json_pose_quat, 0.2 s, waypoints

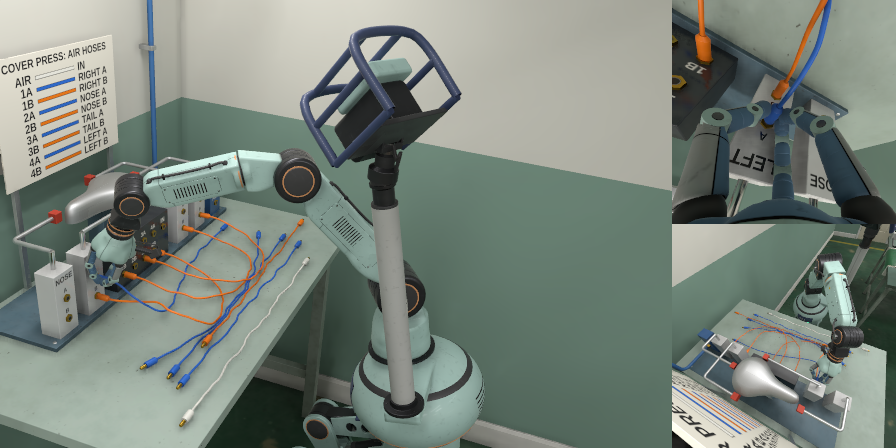R 609 250 110, 37 -1 -93, 2 100 0, 7, tips 0 -24 145, 2 0 145, -7 1 147. Base. Camera -205 1296 919, 23 -87 -44, -95 -30 10
{"arm": {"position": [0.609, 0.250, 0.110], "rotation": [0.186, 0.009, 0.983, -0.004], "gripper": 0.007, "thumb": [0.000, -0.024, 0.145], "index": [0.002, 0.000, 0.145], "middle": [-0.007, 0.001, 0.147]}, "base": [0.000, 0.000, 0.000]}

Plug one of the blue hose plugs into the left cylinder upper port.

{"arm": {"position": [0.617, 0.249, 0.109], "rotation": [0.188, 0.008, 0.982, -0.004], "gripper": 0.024, "thumb": [0.000, 0.000, 0.133], "index": [-0.026, -0.015, 0.119], "middle": [0.027, -0.015, 0.117]}}
